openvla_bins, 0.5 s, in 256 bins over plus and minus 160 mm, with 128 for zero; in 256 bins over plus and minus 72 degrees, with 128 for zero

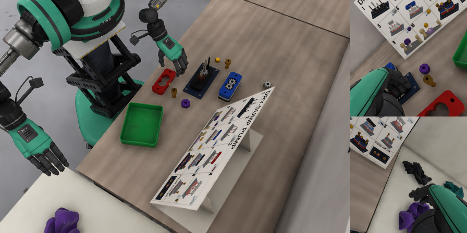R -354 103 855, -1 51 86, 74 58 -34, 96, tips 15 -12 123, 21 106 124, 4 106 125, -13 107 122, -28 104 102. L -18 -186 1166, 1 52 86, -80 -51 32, 63, tips 15 -7 125, 21 -85 125, 4 -85 126, -13 -86 122, -27 -84 109. Base. Camera 997, 1 -51 -86

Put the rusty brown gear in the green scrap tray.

128 128 128 128 128 128 255 128 128 128 128 128 128 128 128 128 128 128 128 128 128 128 195 114 101 127 140 146 164 128 128 128 128 128 128 128 128 128 128 128 128 128 126 128 128 128 128
